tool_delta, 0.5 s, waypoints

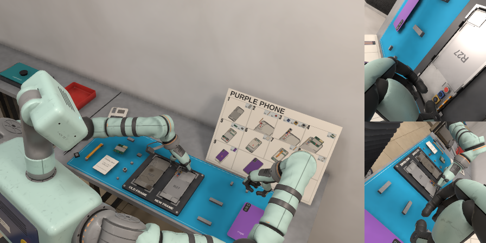R 262 884 693, 0 100 0, -85 0 53, 1, tips 15 29 91, 15 50 92, 6 36 62. L 36 1021 903, -4 99 15, -89 -10 45, 7, tips 15 -25 90, 15 -54 92, 6 -36 62. Base. Camera 1053, 3 66 75, 100 -4 0

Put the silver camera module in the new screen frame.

R500501500500500500501t499500500i500500500m500500500 L577668502512511517504t500502500i500498500m500500499 B500500500
